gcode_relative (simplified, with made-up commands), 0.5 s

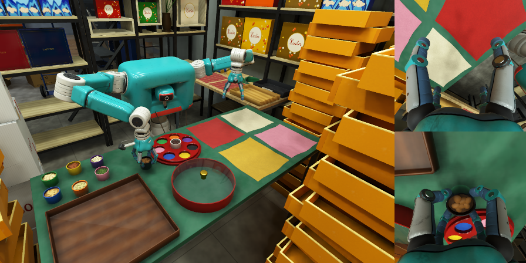R 472 -304 49, -1 0 -100, -68 73 1, 49, tips 0 -29 123, 31 0 123, 0 33 123, -31 0 123. L 382 290 209, 0 0 -100, 0 -100 0, 126, tips 0 73 123, 73 0 123, 0 -73 123, -73 0 123. Base. Camera 1176 -560 648, -68 52 -52, 59 81 4

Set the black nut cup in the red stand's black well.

T1 G91 G1 X-0.8 Y38.1 Z49.3 A0.0 B0.0 C1.6 S34.4
T2 G91 G1 X-0.1 Y0.1 Z0.5
